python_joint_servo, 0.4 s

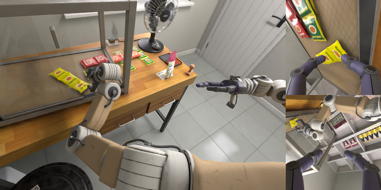R joints 74 19 -66 91 -29 36 18, 350 105 322, -31 95 1, -76 -26 60, 45, tips 0 -31 146, 0 31 147. L joints 21 43 -4 107 29 -103 1, 438 595 117, 36 59 -73, -74 -30 -60, 32, tips 0 25 146, 0 -24 146. Torso joints 582. Camera -53 314 674, 65 0 -76, 17 -98 14
right.servo_j([1.295, 0.329, -1.153, 1.582, -0.511, 0.628, 0.320])
right.gripper.move(0.045)
right.move_thumb(0.000, -0.031, 0.146)
right.move_index(0.000, 0.031, 0.147)
left.servo_j([0.361, 0.747, -0.071, 1.864, 0.507, -1.797, 0.024])
left.gripper.move(0.032)
left.move_thumb(0.000, 0.025, 0.146)
left.move_index(0.000, -0.024, 0.146)
torso.move(0.582)

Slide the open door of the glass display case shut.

right.servo_j([1.295, 0.329, -1.153, 1.580, -0.511, 0.629, 0.320])
left.servo_j([0.089, 0.696, 0.058, 2.069, 0.616, -1.464, 0.012])
left.gripper.move(0.026)
left.move_thumb(0.000, 0.020, 0.146)
left.move_index(0.000, -0.019, 0.146)
